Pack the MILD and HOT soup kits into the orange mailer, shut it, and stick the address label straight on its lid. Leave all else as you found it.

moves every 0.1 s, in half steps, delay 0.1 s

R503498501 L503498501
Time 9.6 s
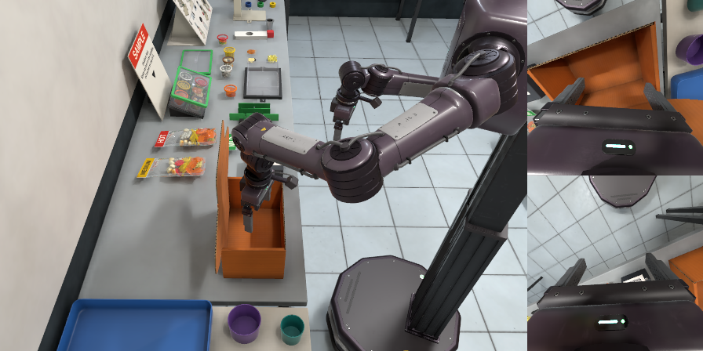C546 R566725515500600500461500408110e656685519 L499728433500600500461500408110e541631379

R501498502
R496498504502500504500
R486494507506498508500
R473488513508496512500
R462482517511494517500
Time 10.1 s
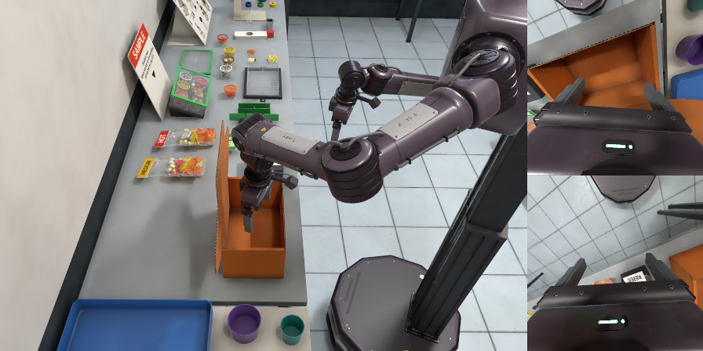C546 R563724516496600503462502407110e655685521 L499728433500600500461500408110e541631379

R452478520515492521500
R443472520517490525500
R436466520516490528500
R432460520517488530500
R428456518517484534500
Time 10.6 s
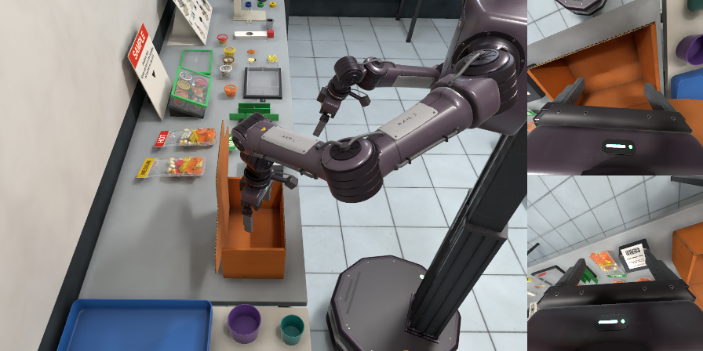C546 R547716521473595517469508405110e649683534 L499728433500600500461500408110e541631379

R429452515517482534500
R433450509515482535500e460468571
R436448503511480535500e459460574
R446450495508476530500e460454571
R454450489504476527500e460450567
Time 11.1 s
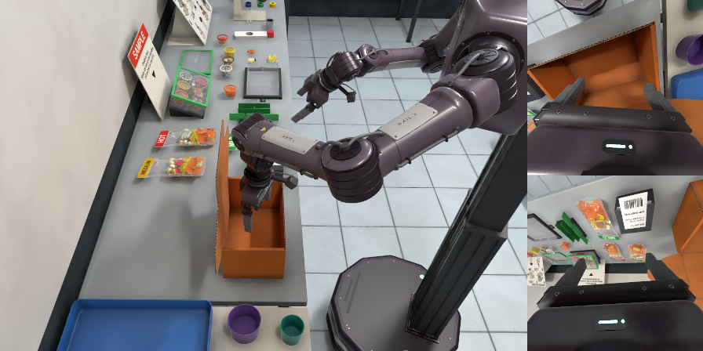C546 R528703524442578522483514403110e638675554 L499728433500600500461500408110e541631379

R464454482500476522500e461446562
R476460474497474517500e463440556
R488468472495474512500e467434554
R501476479494476505500e469432551
R513486489493480499500e474430546
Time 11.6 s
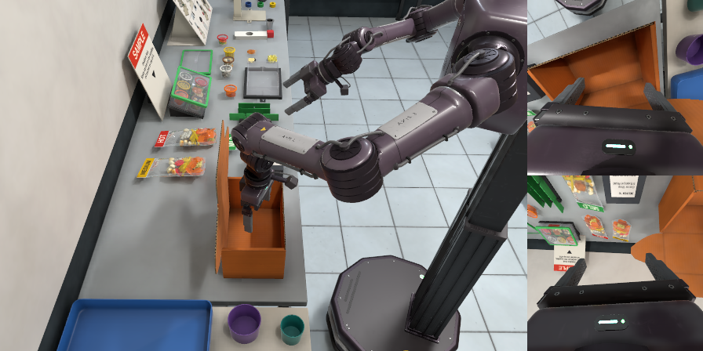C546 R520693518426567506504512401110e628658572 L499728433500600500461500408110e541630378

R522496500492484493500e478426542
R533502513493488486500e483424538
R541506529493494481500e493424535
R549510545493502477500e500424531
R554512556496506473500e502426526
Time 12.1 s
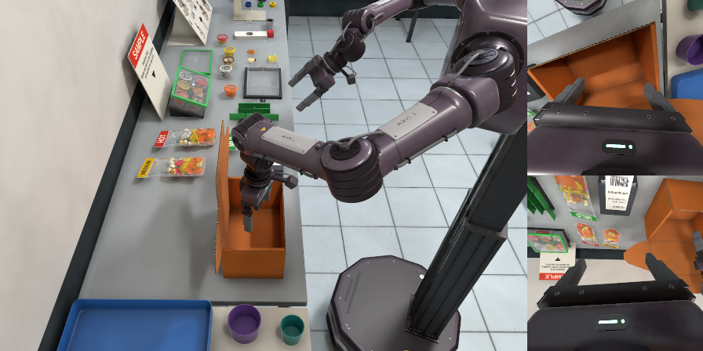C546 R528693521434575493515504401110e624638584 L499728433500600500461500408110e541630378

R559510565497512472500e506430521
R563506569496518470500e515438521
R567504572495522471500e521442514
R570500573495526471500e521442510
R571496570497528472500e519450506
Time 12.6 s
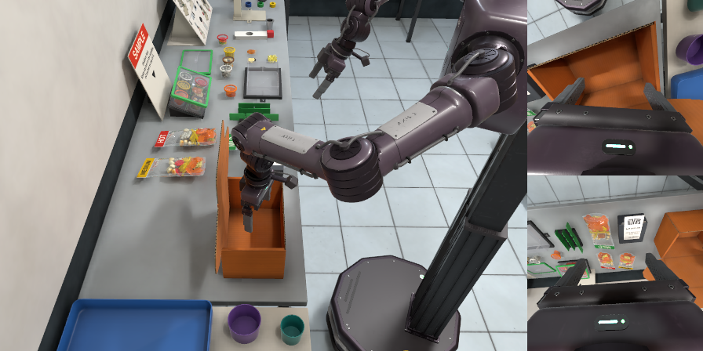C546 R545695540455589498499497400110e629619590 L499727433500600500461500408110e541630378

R567492563498530474500e521458505
R566490556497530477500e521464505
R563490549496530479500e521466503
R559490542497530481500e519474502
R554488536498528483500e513480500
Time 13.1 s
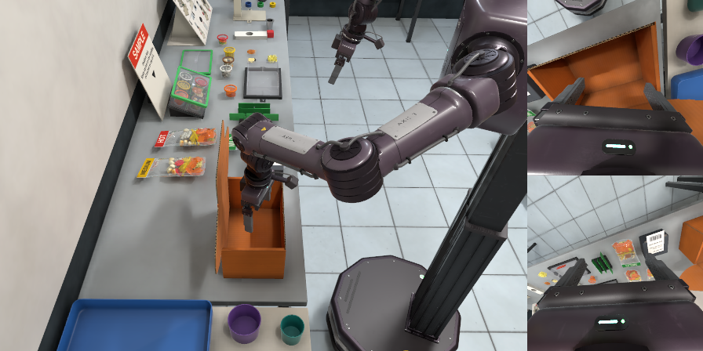C546 R563693556477597504469497405110e638607593 L499728433500600500461500408110e541631378

R547490528497524486500e513480500
R542490522498520487500e512488501
R533490517497516490500e509492500
R526494512498512492500e504494500
R517496507499508494500e497492499
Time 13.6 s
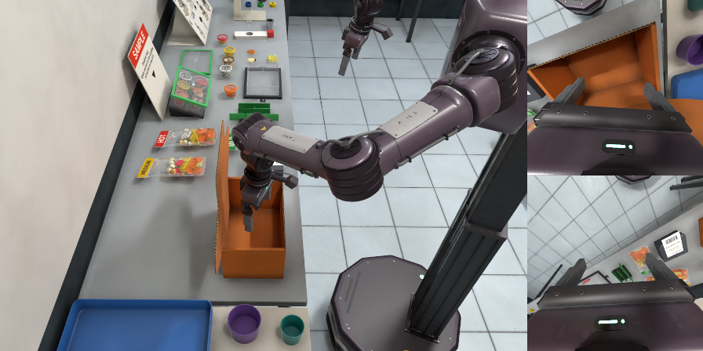C546 R574690563489599505451499413110e643603593 L499728433500600500461500408110e541630379

R510498502
R504498500500502500500
hold
hold
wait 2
R504498498
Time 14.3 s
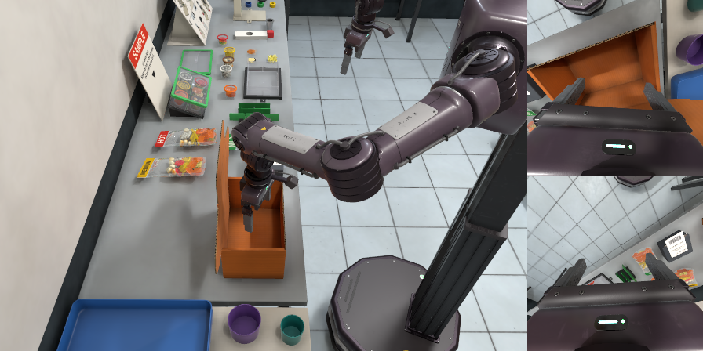C546 R576690563492600505448500415110e644602593 L499727433500600500461500408110e541631378

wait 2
L506486499501510502495
L512474501501520502484
L518458500503532501500
L524446499503544501473
L524440499504548503500
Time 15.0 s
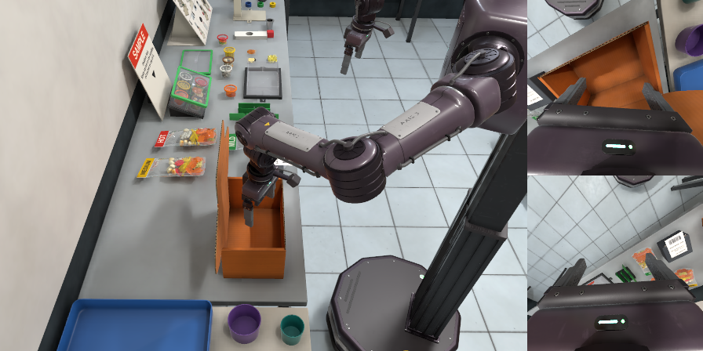C546 R576690563491600505448500415110e644602593 L501722434499600501448501415097e542628376

L525440501504550503489
R502498499 L525440501503550501500e505470484
L525440501503548501489e503464487
L523440502504548503500e503456487
R503498501 L525442501503550501490e506458486
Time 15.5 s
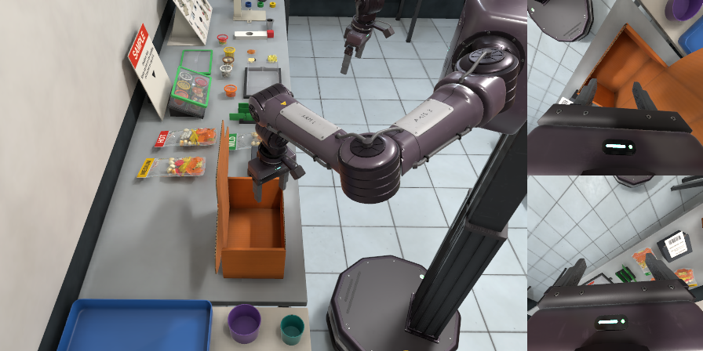C546 R576690563491600505448500415110e644602593 L508705434498600505414501448061e545619369

L525440501503548501500e504462491
L526442498503546501491e508458489
L522448500503544501500e506462490
L521454501503538501494e505468497
L516462501503530501500e504472498
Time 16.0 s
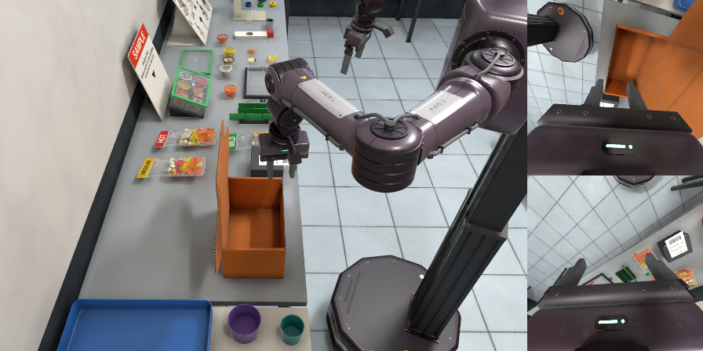C546 R576690563491600505448500415110e644602593 L514690434500600508400500492042e548608364

L513472500503524501500e502478499
L511482499500516500500e500484500
L506488499500510500500e499486503
L504492500e497494504
hold
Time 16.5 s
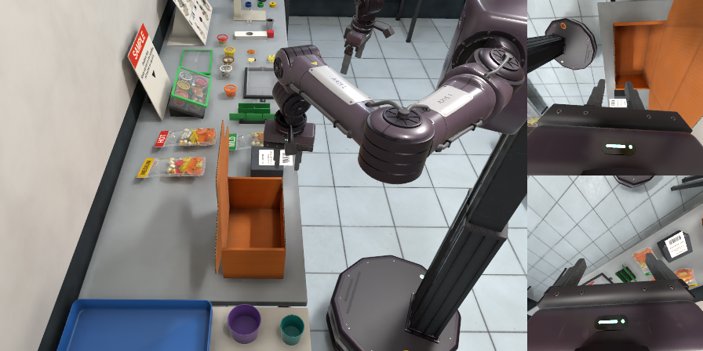C546 R576690563491600505448500415110e644602593 L517683434501600510401500513036e550602363

hold
hold
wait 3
L504496500
hold
hold
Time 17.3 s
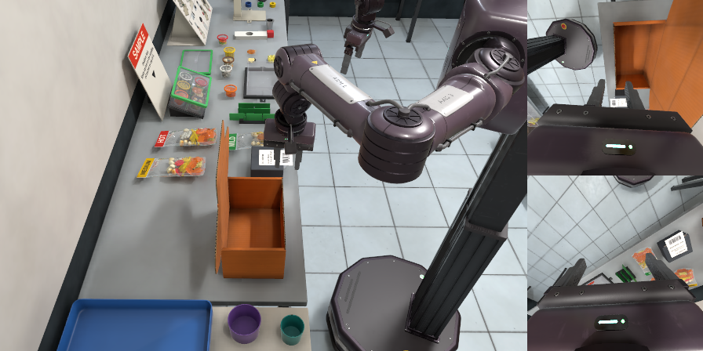C546 R576690563491600505448500415110e644602593 L517682434501600510401500513036e550602363

hold
R504502498 L502502499
R502512499e493512499 L502512499e497512504
R502526499e493528499 L504528498e497528504
R502538499e494538501 L502538499e497538504
R503544501e493540499 L502544499e496538504
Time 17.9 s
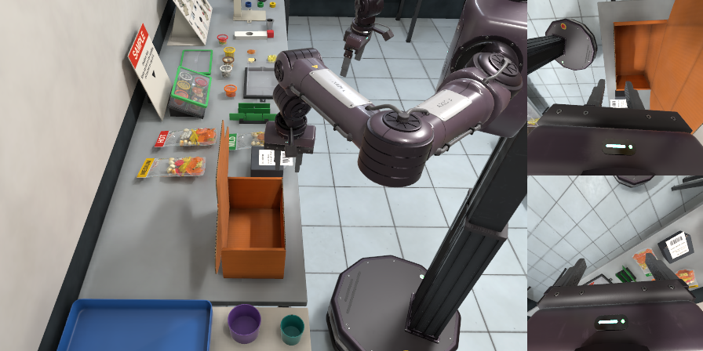C546 R576693563492600505448500415110e644605593 L517686434501600510401500513036e550606363

R503542501e493538499 L502542499e497536504
R504540498e493540499 L502540499e497538504
R504536498e496538500 L504534500e497538504
R504534498e496536500 L504534498e497538504
R504534498e493536499 L502536499e497536504
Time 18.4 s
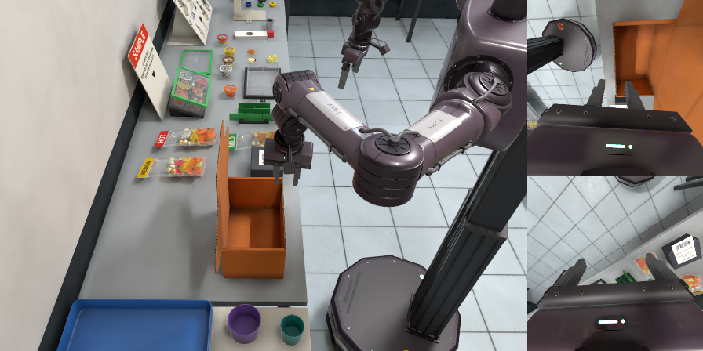C546 R576705563492600505448500415110e644616593 L517698434501600510401500513036e550616363

R502536499e493538499 L502536499e497536504
R502540499e493540499 L502540499e497540504
R503540501e496542500 L502540499e497542504
R503540501e496542500 L502538499e497540504
R502532499e496538500 L504534500e497538504
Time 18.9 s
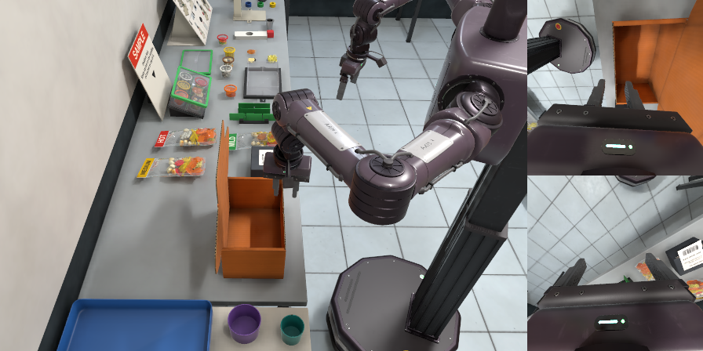C546 R576716563492600505448500415110e644627593 L517709434501600510401500513036e550627363

R502520499e496530500 L504522500e499532503
Re497516499
hold
L502498499
hold
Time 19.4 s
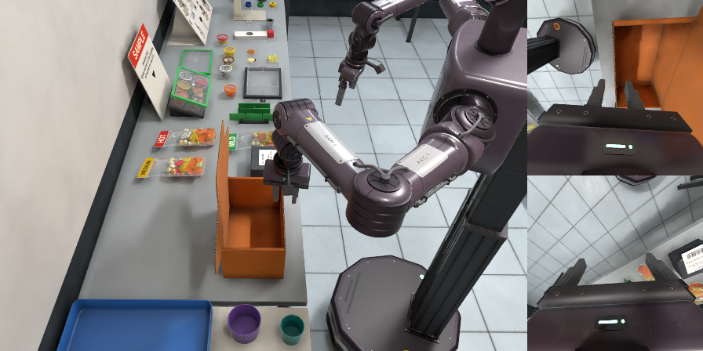C546 R576721563491600505448500415110e645634593 L517714434501600510401500513036e550634363

hold
B500500501
B503498508
B509494521
B515490535
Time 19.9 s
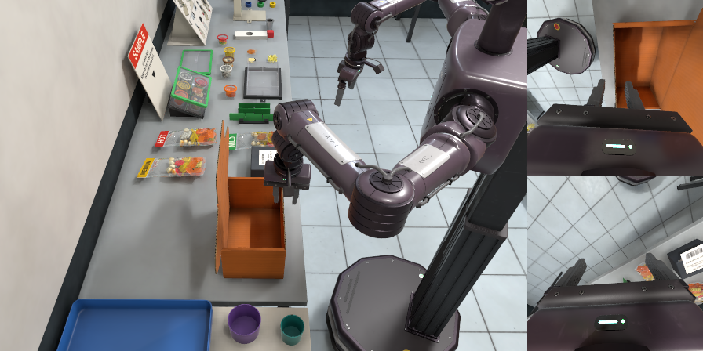C546 R574721563491599505450500414110e643634593 L517713433501600510401500511036e550634362

B520487546
B524484556
B527482564
B530481570
B531481572
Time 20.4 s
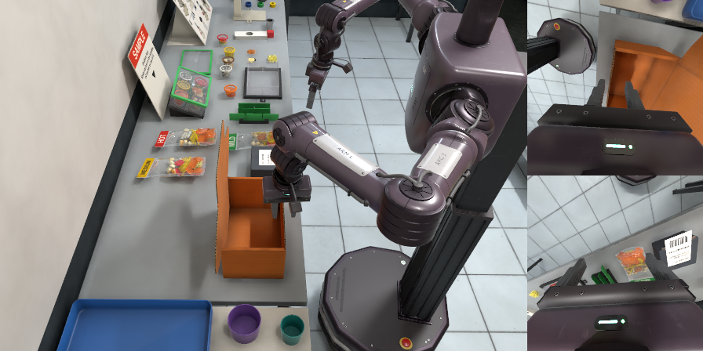C546 R544721559491600503469500405110e609634602 L516714420499600510400500490036e562634358

B531481572
B529482568
B527483563
B523486555
B519488545
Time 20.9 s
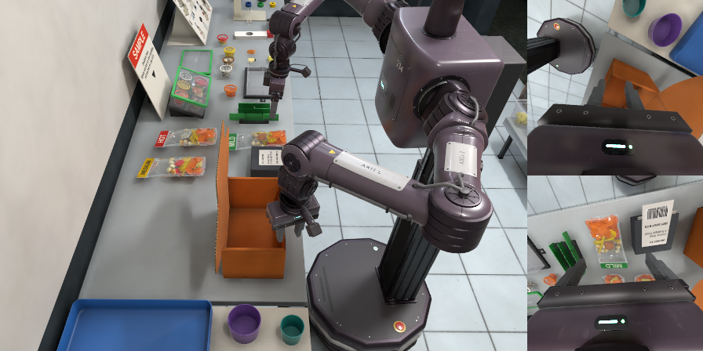C546 R509721545490600500494500400110e560634604 L518714403497600509406500465036e580634356

B513491532
B508494519
hold
hold
R505508511499500498500 B500500500
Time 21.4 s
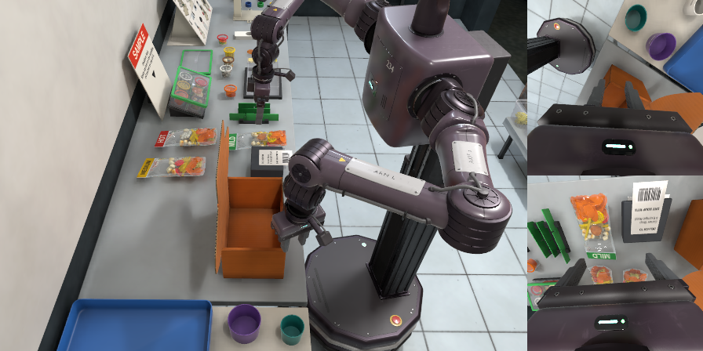C546 R499721538490600500503500400110e541634601 L520714398496600509410500457036e587634356

R508522525500500496500
R510538542502498495500
R513548554501498493500
R516548555500498491500
R518542549499498494500
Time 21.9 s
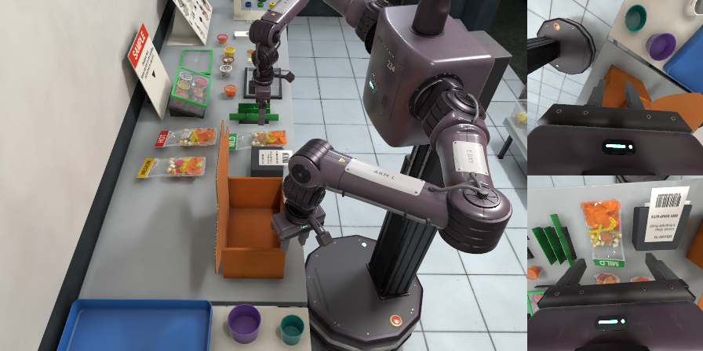C546 R501730548496600500504500400110e545637604 L520714398496600509410500457036e587634356

R512532538500498496500
R510524529
R506516517501500497500
R505508511
R503502505
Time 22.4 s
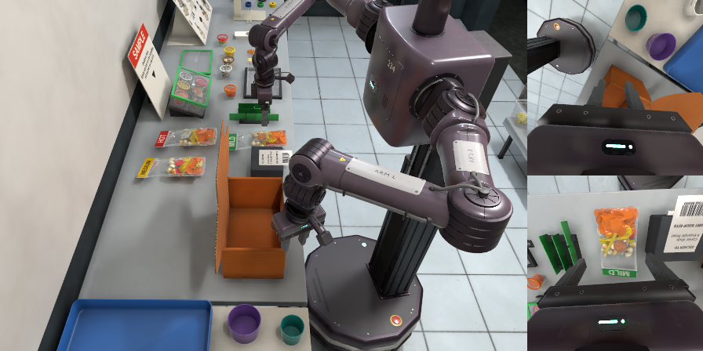C546 R504738557500600500505500400110e550640607 L520714398496600509410500457036e587634356

hold
hold
hold
R504514496496500500500
R509532491487502500500
R514550488479502499500
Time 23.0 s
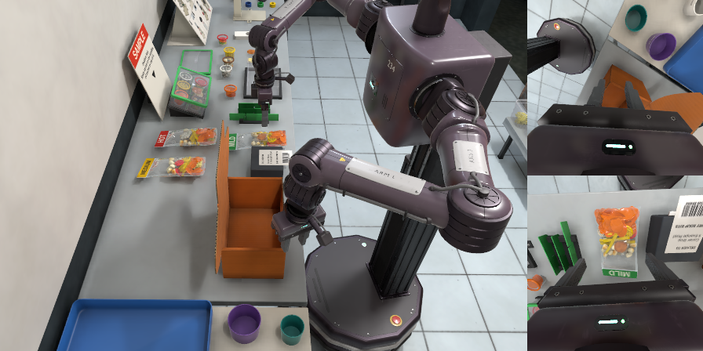C546 R504739557500600498505498400110e551641607 L521714398496600509410500457036e587634356

R516564488473504500500
R515566490475504499500
R513560494481502498500
R508552498489500501500
R504544503
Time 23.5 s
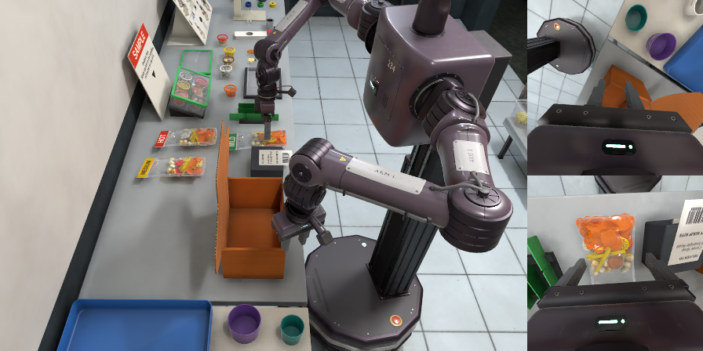C546 R507756554501598478502478402110e553645608 L521714398496600509410500457036e587634356

R502534508
R502526513500502500500
R504522509
R502518504
hold
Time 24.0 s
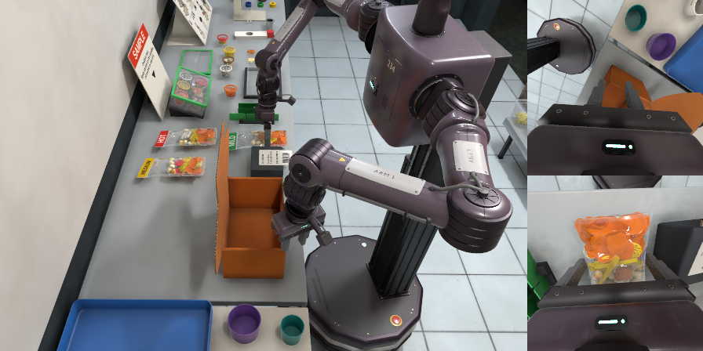C546 R508766556501597476502476403110e551647607 L520714398496600509410500457036e587634356

hold
R503502501500500500490
R503500501500500500460
R503498501500500500460
R502498499500500500460
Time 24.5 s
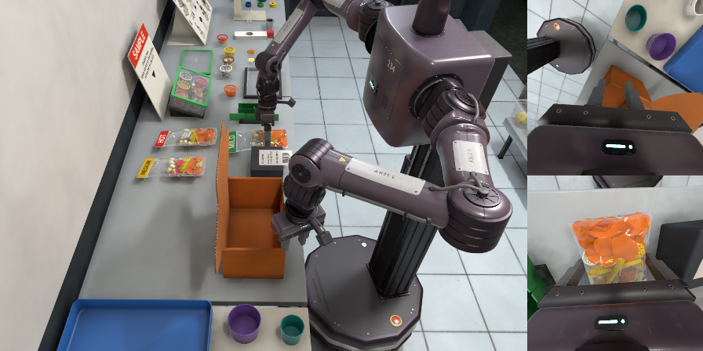C546 R508767556501597477502477403110e550647606 L520714398496600509410500457036e587634356

hold
R500498500500500500460
R501498502500500500490
R503498501501500502490
R503500501501500502495
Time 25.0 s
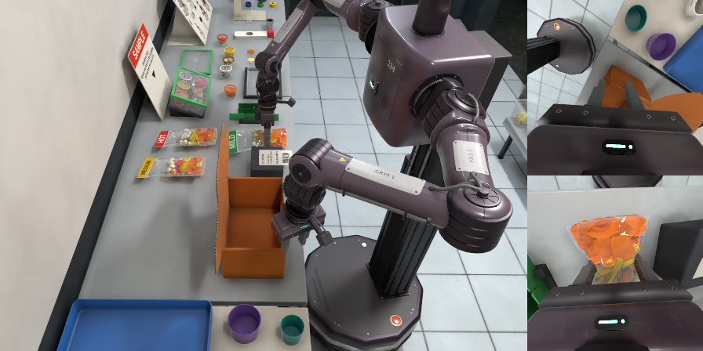C546 R508767556501597476502476403064e550647606 L520714398496600509410500457036e587634356

hold
hold
R502498499
hold
hold
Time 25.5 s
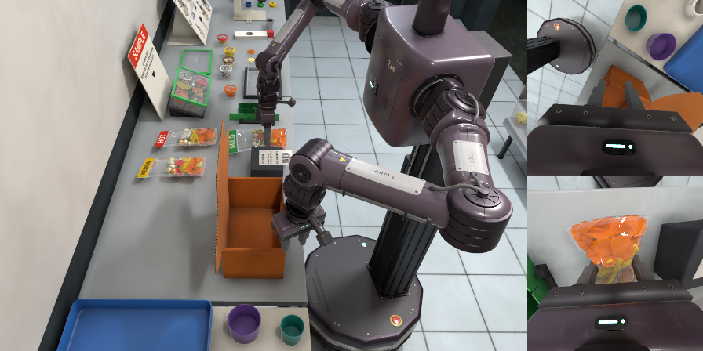C546 R508767556500597477502477403060e550647606 L520714398496600509410500457036e587634356

hold
hold
R502480499
R502464499
R502474499
hold
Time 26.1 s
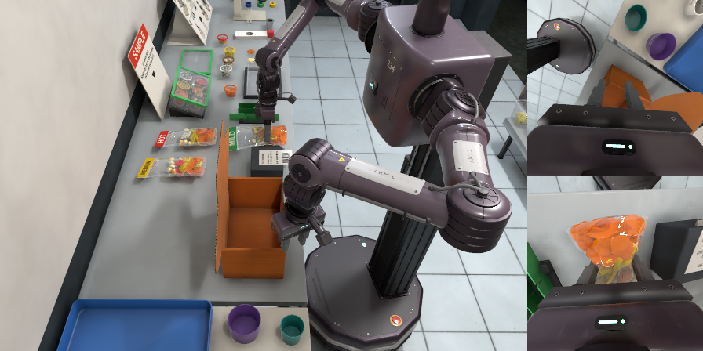C546 R508763556500597477502477403060e552646607 L520714398496600509410500457036e587634356

hold
hold
hold
R502496499
hold
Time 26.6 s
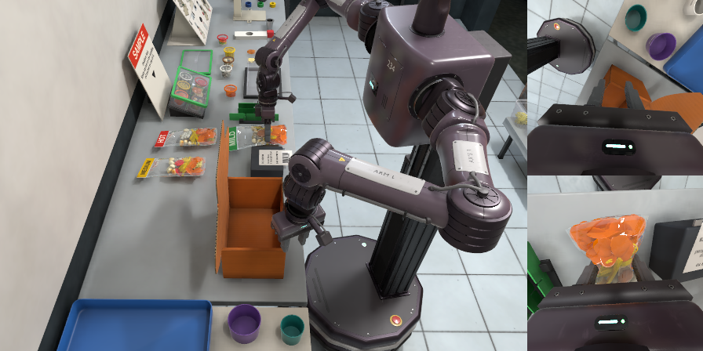C546 R508762556500597477502477403060e553646608 L520714398496600509410500457036e587634356

hold
R502464495501488502500
R502428490504474503500
R504424487509462504500
R506438486512452505500
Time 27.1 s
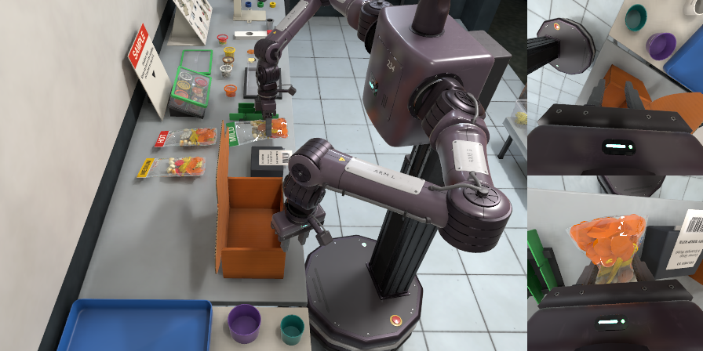C546 R508752554502598479515479403060e555645609 L520714398496600509410500457036e587634356

R504444485512448505500
R504446485512448505500
R504448485510450506500
R503450483510450506500
R503452479510450506500e470480484 Le495500503
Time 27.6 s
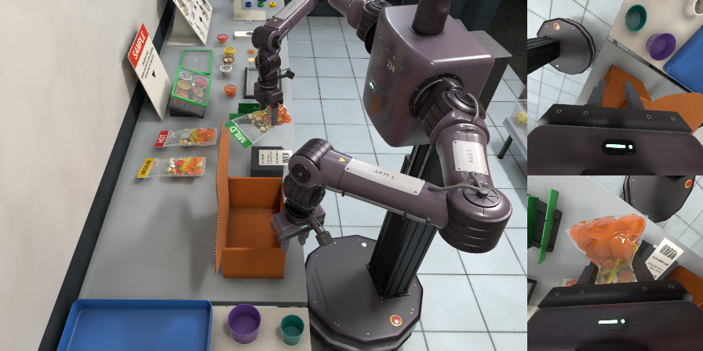C546 R508737550503600491560491421060e553642608 L520714398496600509410500457036e587634356

R502454472510450506500
R501458466507448505500
R499464458506448504500
R497468448504448503500
R495474436501448502500
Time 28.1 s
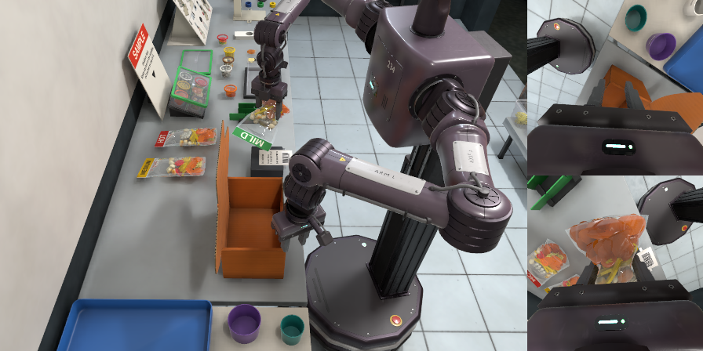C546 R508726540500600499591499459060e544637603 L520714398496600509410500457036e587634356

R492478412500452500500e426458432
R491482393500458500500e415454410
R489486385500470500500e421458399
R490492380500482500500e429466388
R488496381500490500500e439480387
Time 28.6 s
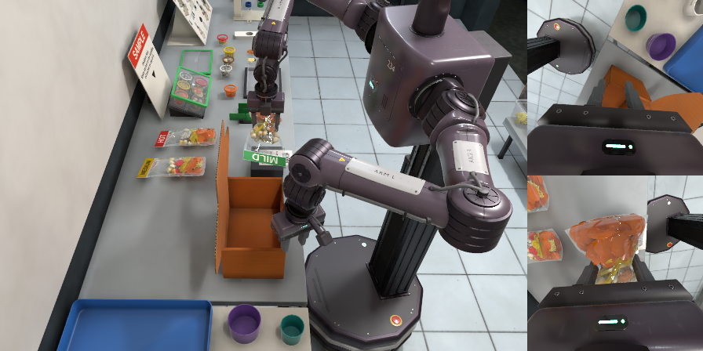C546 R505722513500600500600500497060e524627583 L520714398496600509410500457036e587634356

R490498380498496501500e451496388
R488498381e462500387
R489498383
R489500387
R489500394
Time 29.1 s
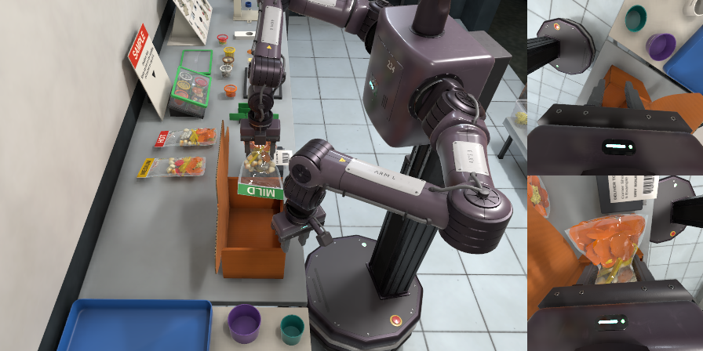C546 R500722479500600500600500500060e511625551 L520714398496600509410500457036e587634356

R491498406
R494498420
R494498438e509502433
R495498453
R496498470
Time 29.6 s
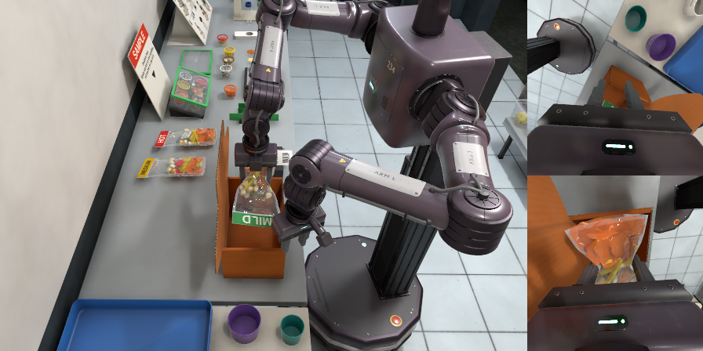C546 R498722456500600500600500500060e511628526 L521714398496600509410500457036e587634356

R499498485
R500498496
R503498501
hold
hold
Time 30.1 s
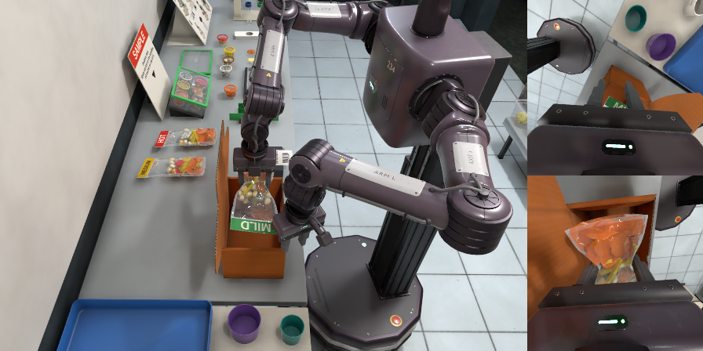C546 R497722452500600500600500500060e512628521 L520714398496600509410500457036e587634356

hold
hold
hold
R500498504
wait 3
R500518504
